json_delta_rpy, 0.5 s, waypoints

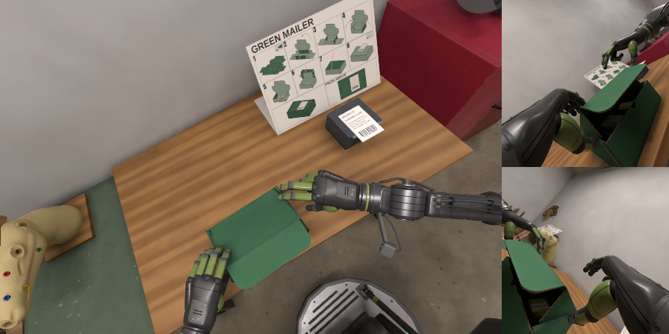R 442 -53 157, 57 49 -66, 49 44 75, 82, tips 16 -4 124, 23 94 126, 6 94 126, -10 41 66, -22 39 60. L 436 175 114, 48 -52 -71, -48 52 -70, 58, tips 15 -11 125, 21 -85 126, 4 -82 125, -13 -83 121, -28 -85 109. Base. Camera 291 74 729, 46 -15 -88, -58 -80 -17

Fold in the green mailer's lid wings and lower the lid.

{"right": {"position": {"x": 32.5, "y": -5.8, "z": -3.2}, "rotation": {"roll": -10.0, "pitch": 11.1, "yaw": 15.0}, "grip": 0.84, "thumb": {"thumb_x": -0.2, "thumb_y": 2.7, "thumb_z": 0.0}, "index": {"index_x": 0.0, "index_y": 0.2, "index_z": 0.0}, "ring": {"ring_x": 0.0, "ring_y": 0.0, "ring_z": 0.1}, "little": {"little_x": 0.0, "little_y": 0.3, "little_z": -0.6}}, "left": {"position": {"x": -7.1, "y": 7.2, "z": -12.6}, "rotation": {"roll": 8.0, "pitch": 8.3, "yaw": -6.2}, "grip": 0.57, "thumb": {"thumb_x": -0.3, "thumb_y": -0.4, "thumb_z": -0.1}, "index": {"index_x": 0.1, "index_y": 3.9, "index_z": 0.0}, "middle": {"middle_x": 0.0, "middle_y": -0.2, "middle_z": 0.0}, "ring": {"ring_x": 0.0, "ring_y": -0.3, "ring_z": 0.0}, "little": {"little_x": 0.1, "little_y": 0.0, "little_z": 0.0}}, "base": {"forward": -0.1, "left": 0.1, "turn_left": 0.0}}
